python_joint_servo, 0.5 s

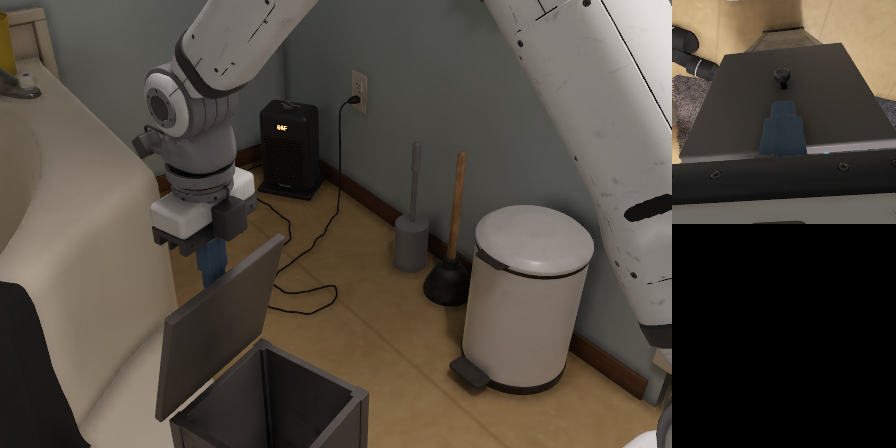R joints -14 34 103 -1 43 -5, 583 123 747, 0 0 -100, 33 -95 0, 0. Torso joints 330. Camera -17 388 1251, 67 -49 -56, -59 -81 0
arm.servo_j([-0.242, 0.586, 1.801, -0.012, 0.755, -0.080])
arm.gripper.move(0.000)
torso.move(0.330)

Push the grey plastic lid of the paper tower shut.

arm.servo_j([-0.221, 0.542, 2.099, -0.014, 0.502, -0.107])
